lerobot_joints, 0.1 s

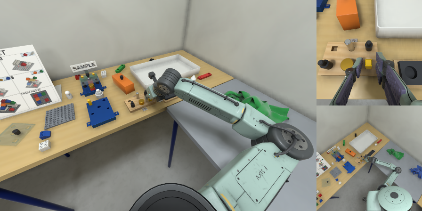R joints 49 88 -79 125 74 -65 -147, 720 202 50, 46 47 -75, 72 -70 0, 30. Torso joints 553. Base. Camera 235 22 485, 69 19 -70, 27 -96 0
{"j1.pos": 49.0, "j2.pos": 88.4, "j3.pos": -78.7, "j4.pos": 124.8, "j5.pos": 73.6, "j6.pos": -64.7, "j7.pos": -146.6, "grip.pos": 25, "t1.pos": 552.7, "forward.pos": 0.0, "left.pos": 0.0, "turn_left.pos": 0.0}

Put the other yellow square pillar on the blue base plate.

{"j1.pos": 49.0, "j2.pos": 88.4, "j3.pos": -78.7, "j4.pos": 124.8, "j5.pos": 73.7, "j6.pos": -64.7, "j7.pos": -146.6, "grip.pos": 6, "t1.pos": 552.7, "forward.pos": -0.1, "left.pos": 0.1, "turn_left.pos": 0.0}
